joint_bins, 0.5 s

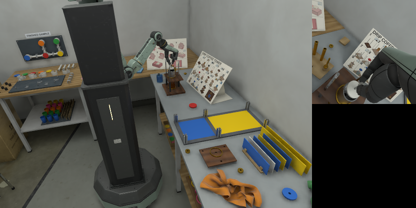R joints 63 13 117 -8 -93 11, 313 -485 251, 0 0 -100, 22 -98 0, 0, tips 20 41 148, 22 67 150, 8 54 76, -13 52 67. Torso joints 726. Base. Camera -1233 -145 885, 83 -10 -54, -17 -98 -7

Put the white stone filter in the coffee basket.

129 123 127 130 136 127 0 128 128 128 128 128 128 128 128 128 128 128 128 128 128 128 128
